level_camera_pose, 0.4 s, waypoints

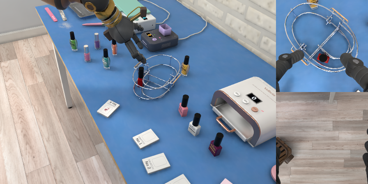R -55 263 -153, 24 96 16, 51 2 -86, 126, tips 0 -75 145, 23 74 147, 0 74 147, -23 74 147. L 22 484 725, 56 82 12, 12 7 -99, 55, tips 0 38 145, 23 -102 129, 0 -35 146, -23 -102 129. Camera 628, 2 68 74, 100 -3 0
R486566212524596516551502414126t500500500i500500500m500500500r500500500 L506621431556582512512507401055t500500500i500500500m500500500r500500500

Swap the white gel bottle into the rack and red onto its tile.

L505631431556582513512507401040t500492500i500499500m500508500r500499500
